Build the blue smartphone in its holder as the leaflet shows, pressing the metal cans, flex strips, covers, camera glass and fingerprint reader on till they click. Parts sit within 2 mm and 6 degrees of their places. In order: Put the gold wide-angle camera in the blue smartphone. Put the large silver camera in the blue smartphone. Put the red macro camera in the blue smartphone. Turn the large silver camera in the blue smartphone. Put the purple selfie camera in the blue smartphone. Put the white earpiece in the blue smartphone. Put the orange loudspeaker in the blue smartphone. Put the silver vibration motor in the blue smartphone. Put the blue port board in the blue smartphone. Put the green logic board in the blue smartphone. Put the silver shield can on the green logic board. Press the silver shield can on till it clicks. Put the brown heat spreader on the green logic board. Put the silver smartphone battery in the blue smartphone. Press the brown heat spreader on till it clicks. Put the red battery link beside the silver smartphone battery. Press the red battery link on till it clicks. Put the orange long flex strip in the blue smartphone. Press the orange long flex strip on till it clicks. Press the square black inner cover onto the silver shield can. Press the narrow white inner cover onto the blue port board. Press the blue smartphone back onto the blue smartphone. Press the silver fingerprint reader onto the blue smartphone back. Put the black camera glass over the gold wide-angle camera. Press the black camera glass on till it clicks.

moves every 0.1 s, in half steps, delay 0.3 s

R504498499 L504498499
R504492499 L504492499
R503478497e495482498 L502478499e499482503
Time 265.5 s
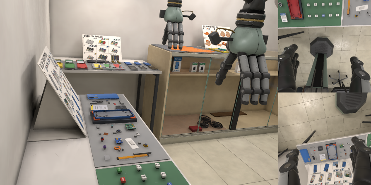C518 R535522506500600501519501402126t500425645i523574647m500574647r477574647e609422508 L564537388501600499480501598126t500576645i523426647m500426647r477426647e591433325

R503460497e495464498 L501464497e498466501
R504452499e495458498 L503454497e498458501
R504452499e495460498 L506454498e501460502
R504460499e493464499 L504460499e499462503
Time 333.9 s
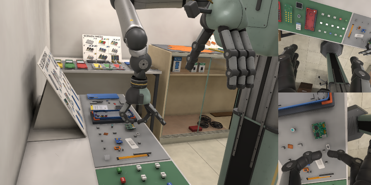C518 R505595450500600501597500524011t500485629i523603629m500513631r477603629e482484507 L542524370501600500456501590126t500576645i523426647m500426647r477426647e599424331

hold
hold
hold
R500508502e500498494
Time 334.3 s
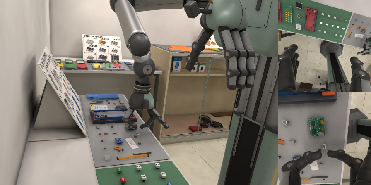C518 R508599449500600501595500532011t500485629i523603629m500513631r477603629e483486504 L542524370501600500456501590126t500576645i523426647m500426647r477426647e599424331

R500516502e502504491
R502520501
R503520503
R500516502
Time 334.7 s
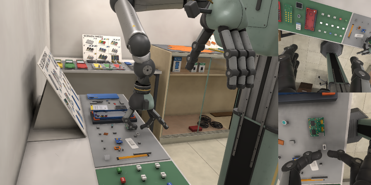C518 R507600449500600500595500532011t500485629i523603629m500513631r477603629e483486504 L542524371501600500456501590126t500576645i523426647m500426647r477426647e599424331

R500510502
R502504501
hold
hold
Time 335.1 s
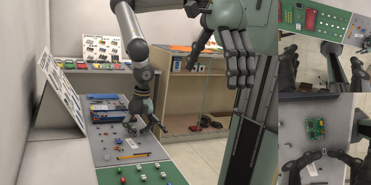C518 R507604449500600500595500532011t500485629i523603629m500513631r477603629e483489503 L542524371501600500456501590126t500576645i523426647m500426647r477426647e599424331

Rt500503500m500496499
R502500500t500505500m500494499
hold
Rt500504500m500495500
Rt500504500m500495500
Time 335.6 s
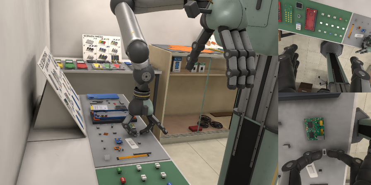C518 R507605449500600500595500532010t500485629i523603629m500513631r477603629e483489503 L542524370501600500456501590126t500576645i523426647m500426647r477426647e599424331

Rt500500499i500499501m500498499
Rt500502498i500495504m500495497r500495504
Rt500502497i500494505m500495496r500494505
Rt500503498i500494505m500495497r500494505
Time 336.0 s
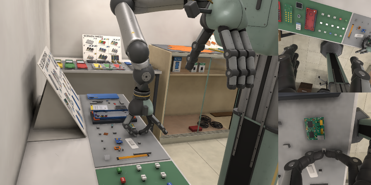C518 R507605449500600500595500532002t500489630i523603629m500508631r477603629e483489503 L542524371501600500456501590126t500576645i523426647m500426647r477426647e599424331

Ri500494505m500496498r500494505
Ri500494505r500494505
Rr500495504
Ri500498501r500498502
